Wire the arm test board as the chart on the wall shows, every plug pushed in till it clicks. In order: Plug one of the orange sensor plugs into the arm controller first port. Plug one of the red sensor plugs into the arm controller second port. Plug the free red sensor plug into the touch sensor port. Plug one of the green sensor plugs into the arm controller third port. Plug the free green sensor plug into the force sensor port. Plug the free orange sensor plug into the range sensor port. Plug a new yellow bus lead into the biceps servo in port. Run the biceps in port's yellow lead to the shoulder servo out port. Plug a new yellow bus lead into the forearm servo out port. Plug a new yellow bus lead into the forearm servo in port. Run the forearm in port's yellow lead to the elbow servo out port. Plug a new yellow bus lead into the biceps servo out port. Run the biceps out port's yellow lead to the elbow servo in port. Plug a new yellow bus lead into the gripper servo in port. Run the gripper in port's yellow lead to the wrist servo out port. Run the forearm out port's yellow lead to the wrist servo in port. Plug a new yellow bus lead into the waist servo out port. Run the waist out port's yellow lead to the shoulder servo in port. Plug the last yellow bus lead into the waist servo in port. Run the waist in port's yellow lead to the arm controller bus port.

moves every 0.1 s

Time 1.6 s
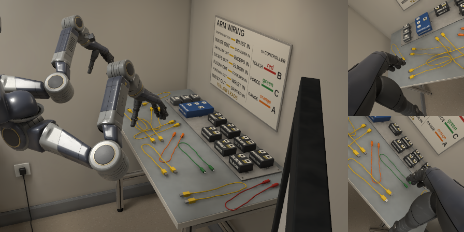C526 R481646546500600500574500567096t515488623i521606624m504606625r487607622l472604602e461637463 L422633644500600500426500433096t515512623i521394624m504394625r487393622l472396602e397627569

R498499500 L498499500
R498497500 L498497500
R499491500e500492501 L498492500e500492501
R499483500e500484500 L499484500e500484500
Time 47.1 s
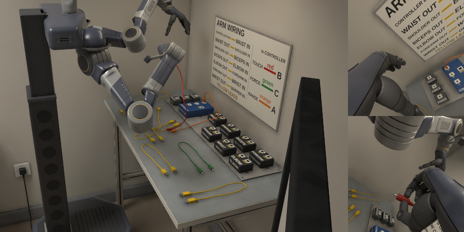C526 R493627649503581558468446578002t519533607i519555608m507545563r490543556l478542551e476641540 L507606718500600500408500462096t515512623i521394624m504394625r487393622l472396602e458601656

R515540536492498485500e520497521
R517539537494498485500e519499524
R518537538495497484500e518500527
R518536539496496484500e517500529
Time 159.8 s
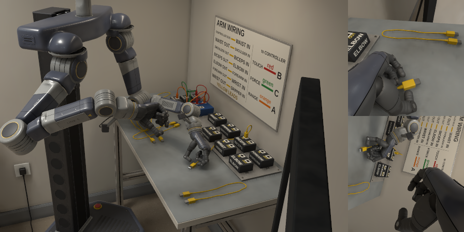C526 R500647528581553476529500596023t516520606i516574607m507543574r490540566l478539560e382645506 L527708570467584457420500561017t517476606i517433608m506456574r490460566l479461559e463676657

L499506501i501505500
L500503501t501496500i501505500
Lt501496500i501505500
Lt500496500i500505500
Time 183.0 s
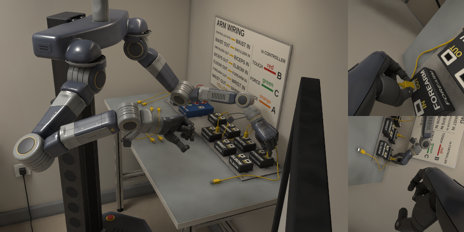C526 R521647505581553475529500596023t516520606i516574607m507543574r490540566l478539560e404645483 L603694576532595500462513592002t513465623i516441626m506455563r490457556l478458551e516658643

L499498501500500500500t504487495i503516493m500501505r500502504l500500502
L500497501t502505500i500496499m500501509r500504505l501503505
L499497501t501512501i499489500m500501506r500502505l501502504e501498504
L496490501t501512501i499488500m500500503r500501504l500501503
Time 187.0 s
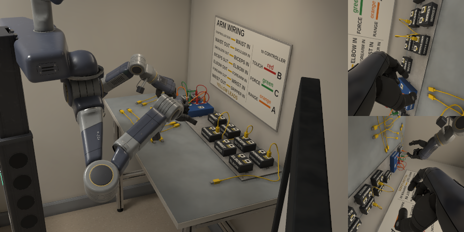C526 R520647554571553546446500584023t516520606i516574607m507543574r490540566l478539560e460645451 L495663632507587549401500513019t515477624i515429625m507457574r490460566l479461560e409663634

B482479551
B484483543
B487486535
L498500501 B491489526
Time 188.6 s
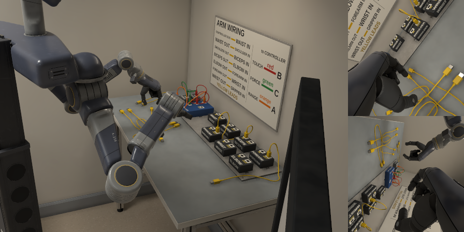C526 R514647563563553557433500574023t516520606i516574607m507543574r490540566l478539560e473645451 L480669634498599512402500481026t515482624i515425626m507457574r490460566l479461560e394664621

L508527497469488491500
L508530497469488490500
L507532497471489489500
L507533497474490489500
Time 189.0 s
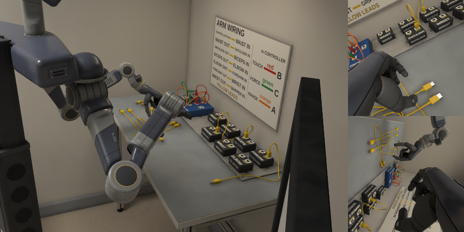C526 R514647563563553557433500574023t516520606i516574607m507543574r490540566l478539560e473645451 L485681630513593466407500464026t515482624i515425626m507457574r490460566l479461560e389670614

L505533497479491490500
L504531497484492491500
L502528498491495495500
L501523498496498498500
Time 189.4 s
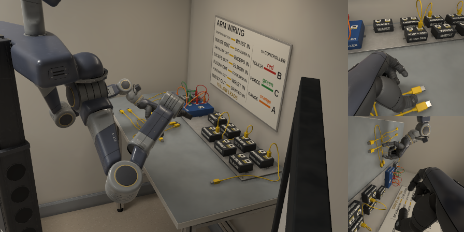C526 R514647563563553557433500574023t516520606i516574607m507543574r490540566l478539560e473645451 L488695628528579446411499454026t515482624i515425626m507457574r490460566l479461560e385674607

L500513499499500499500
hold
L499500500
hold
L500500498t500494500i500504500
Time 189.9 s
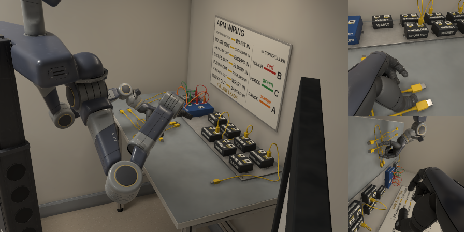C526 R514647563563553557433500574023t516520606i516574607m507543574r490540566l478539560e473645451 L488698628528579445411500454026t515482624i515425626m507457574r490460566l479461560e385674606

L503505494i500505500
L505511491t500494500i500505500
L504513492500501500500t500495500i500505500
L501513495i500505500
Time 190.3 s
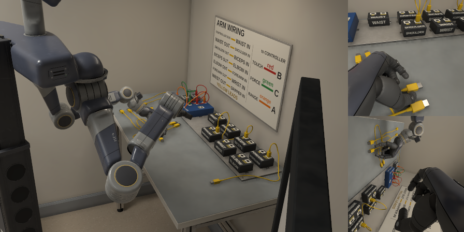C526 R514647563563553557433500574023t516520606i516574607m507543574r490540566l478539560e473645451 L490703625528579445411499455017t516475624i515431626m507457574r490460566l479461560e385674605

L500510498t500496500i500505500
L499506499t500496500i500506500
L499502500t499496500i500506500
Lt499496500i500506500
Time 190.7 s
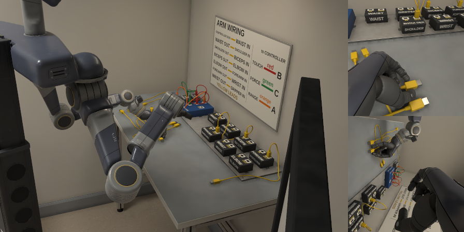C526 R514647563563553557433500574023t516520606i516574607m507543574r490540566l478539560e473645451 L490706625527579445411500455009t515470624i515437626m507457574r490460566l479461560e385674604

Lt500496500i501506500
Lt500495500i501506500
Lt501496499i501505499
Lt501490497i501510496m500500498r500499498l500499498
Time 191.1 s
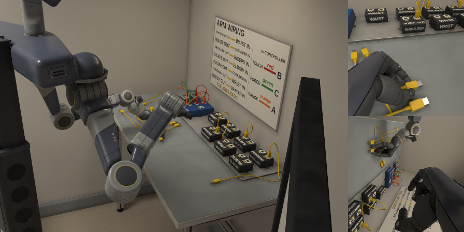C526 R514647563563553557433500574023t516520606i516574607m507543574r490540566l478539560e473645451 L490706625528579445411500455005t515468625i516441627m507457574r490460566l479461560e385674604

Lt502484494i503516493m500500497r500500497l501500497
Lt502482494i503517493m500500497
Lt502482494i503518493m500500497r500500497l501500497
Lm500500497r500500497
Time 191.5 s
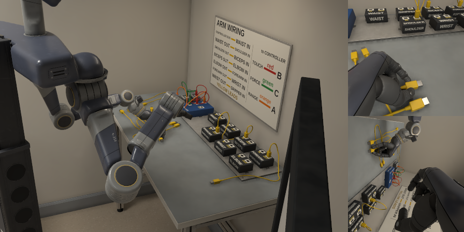C526 R514647563563553557433500574023t516520606i516574607m507543574r490540566l478539560e473645451 L490706625528579445411500455003t515467624i517442625m507456571r490460563l479461557e385674604

L499495500m500500497l500500498
L499488500m500500497r500500497l500500498
L499479499501501499500
L499472498502502499500m500500497r500499497l500499498
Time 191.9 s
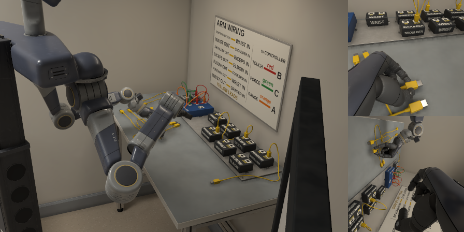C526 R514647563563553557433500574023t516520606i516574607m507543574r490540566l478539560e473645451 L490701624528579445411500455003t515467624i516442625m507456567r490460560l479461554e385674605

L501465497506504499500
L502459495510506499500m500500497r500499498l500499498
L502454492514509497500e507493514
L502452490517511496500
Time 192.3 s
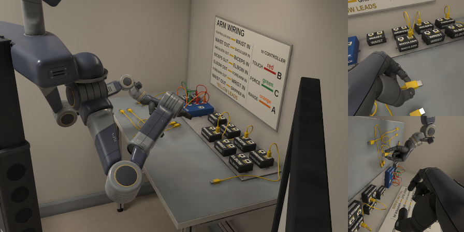C526 R514647563563553557433500574023t516520606i516574607m507543574r490540566l478539560e473645451 L491684623525586455407509464003t515467624i516442625m507456564r490459557l479459552e387672609

L502452490518510495500i503517494m500499498r499499499l500499499
L502453488518510494500
L502453488518510493500
L502453488517510492500r500498499
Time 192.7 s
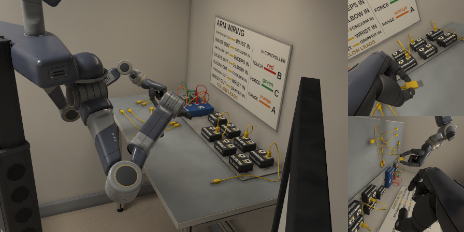C526 R514647563563553557433500574023t516520606i516574607m507543574r490540566l478539560e473645451 L493663619528593476405525484004t515467624i517442626m507455563r490459556l478458551e392668614

L501453489517509490500
L501453489517508489500
L501453489515508488500
L500453489514507488500
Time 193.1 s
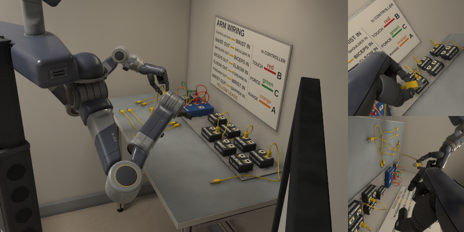C526 R514647563563553557433500574023t516520606i516574607m507543574r490540566l478539560e473645451 L494642614542591495409542504004t515467624i517442626m507455562r490457556l478458551e397664619

L500453490513506487500
L500453491512505485500
L499453492510504483500e504492507
L499454492507503481500e502495505
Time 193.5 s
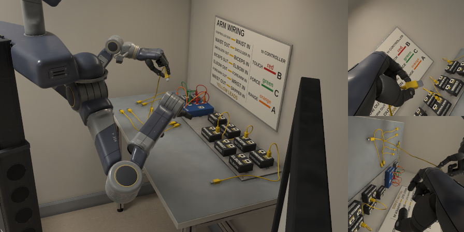C526 R514647563563553557433500574023t516520606i516574607m507543574r490540566l478539560e473645451 L495621611561579507422559520004t515467624i517442626m507455562r490457556l478458551e401659622

L499454493505502481500
L499454494503501481500
L499452495504501485500
L499450495506501492500
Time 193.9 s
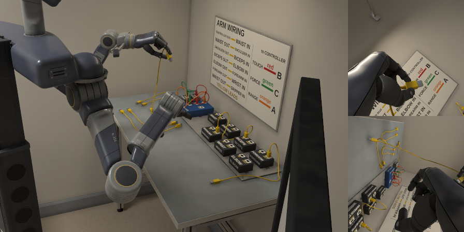C526 R514647563563553557433500574023t516520606i516574607m507543574r490540566l478539560e473645451 L496600608580559510440576526004t515467624i517442626m507455562r490457556l478458551e404656624

L500452495505501496500
L500455496504501497500
L498460498504500497500
L498465499503500498500
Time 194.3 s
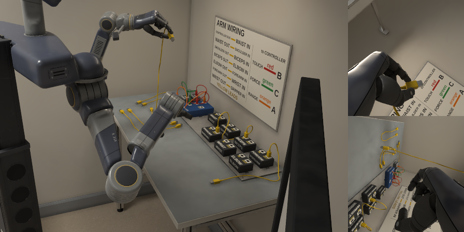C526 R514647563563553557433500574023t516520606i516574607m507543574r490540566l478539560e473645451 L497580607583554513444577532004t515467624i517442626m507455562r490457556l478458551e414641630

L498470499502500498500
L498476499502500498500
L498485499
L498493500
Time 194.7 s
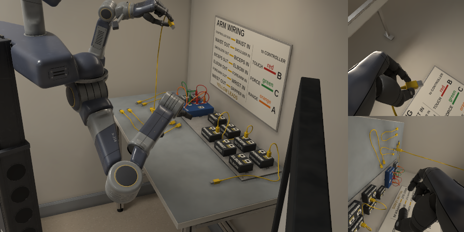C526 R514647563563553557433500574023t516520606i516574607m507543574r490540566l478539560e473645451 L497570606584552514446577535004t515467624i517442626m507455562r490457556l478458551e418632632

hold
hold
hold
L498500500
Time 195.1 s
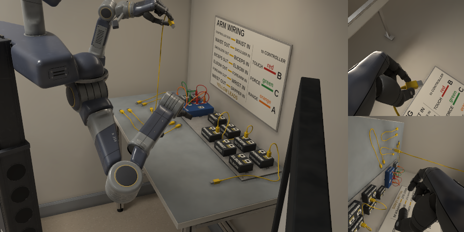C526 R514647563563553557433500574023t516520606i516574607m507543574r490540566l478539560e473645451 L497569606584552514446577534004t515467624i517442626m507455562r490457556l478458551e418632632

hold
L497500500
hold
Lt503482494i502517493
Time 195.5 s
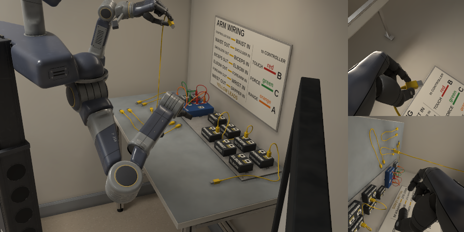C526 R514647563563553557433500574023t516520606i516574607m507543574r490540566l478539560e473645451 L497570606584552515446577534004t515467624i517442626m507455562r490457556l478458551e417632632

hold
hold
hold
hold
